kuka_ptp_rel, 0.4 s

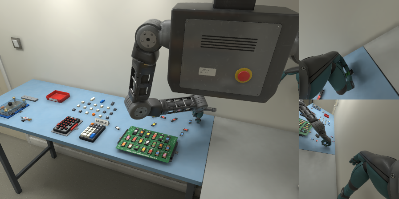R joints -5 127 -36 128 3 17 76, 353 -382 308, 1 0 -100, 64 77 0, 96, tips 15 -12 123, 21 106 124, 4 106 125, -13 107 122. L joints 0 16 -54 97 -24 -64 64, 370 23 17, 0 0 -100, -100 -2 0, 4, tips 18 -32 106, 18 -60 108, 7 -43 70, -10 -40 61. Torso joints 577. Base. Camera -721 81 803, 83 19 -52, 23 -97 1

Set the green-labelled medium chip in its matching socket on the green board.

R: PTP_REL {A1 0.00, A2 0.07, A3 0.09, A4 -0.07, A5 0.03, A6 0.09, A7 0.06}
L: PTP_REL {A1 -12.03, A2 3.00, A3 3.09, A4 12.24, A5 -10.09, A6 -12.79, A7 14.47}
L: GRIP(0.0)
L: SET_thumb({thumb_x 0.0, thumb_y -1.1, thumb_z -0.3})
L: SET_index({index_x 0.9, index_y 1.3, index_z 0.2})
L: SET_middle({middle_x 0.1, middle_y -0.6, middle_z -2.7})
L: SET_ring({ring_x 0.0, ring_y -1.0, ring_z -1.7})
